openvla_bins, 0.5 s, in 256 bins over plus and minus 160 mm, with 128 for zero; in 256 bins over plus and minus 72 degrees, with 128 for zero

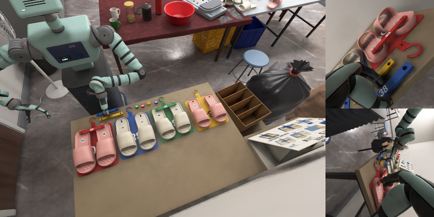R -712 60 876, 18 86 47, 94 -28 16, 81, tips 12 -13 102, 18 92 103, 4 92 104. L -375 20 1029, 1 50 87, -35 -81 47, 29, tips 13 -18 104, 18 -60 105, 4 -60 105. Base. Camera 1715, 0 -50 -86

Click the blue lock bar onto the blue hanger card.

128 128 128 128 128 128 255 128 128 128 128 128 128 128 128 128 128 128 130 128 128 128 40 128 124 128 128 133 128 128 134 128 128 128 128
